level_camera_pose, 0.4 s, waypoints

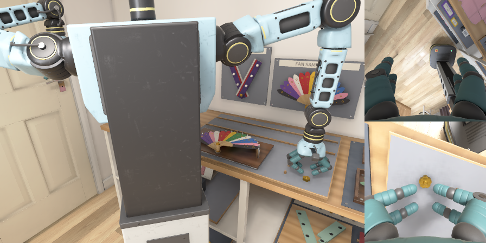R 415 514 680, 0 100 0, -95 0 32, 24, tips 19 -20 109, 19 20 109, -19 20 109, -19 -20 109. L -448 156 874, 0 100 0, 99 0 16, 112, tips 19 66 131, 19 -66 131, -19 -66 131, -19 66 131. Base. Camera 1322, -2 40 92, 100 5 0
R604629420500600500405500532024t500500500i500500500m500500500r500500500 L388539469500600500599500516112t500500500i500500500m500500500r500500500 B500500500

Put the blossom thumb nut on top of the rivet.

R604633421500600500405500532018t500505500i500495500m500495500r500505500
